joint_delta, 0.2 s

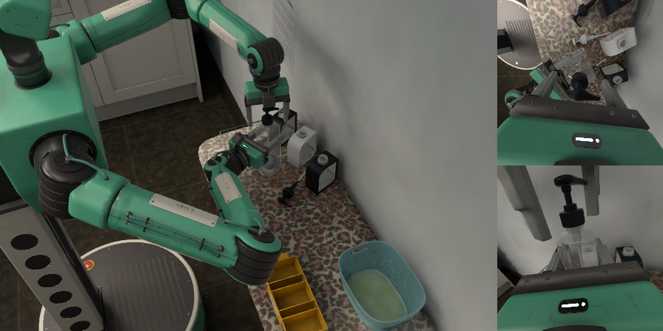R joints 70 37 -107 118 -38 -64 -72, 599 -31 917, 90 44 0, 44 -90 1, 56. L joints 97 12 -95 86 -83 88 -28, 586 -38 978, -1 0 -100, 98 -22 -1, 88. Torso joints 594. Base. Camera 235 -1018 1882, 19 67 -72, 94 -34 -6

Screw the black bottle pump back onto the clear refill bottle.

R500500500500500500499494 L508498490502505493797500 B500500500
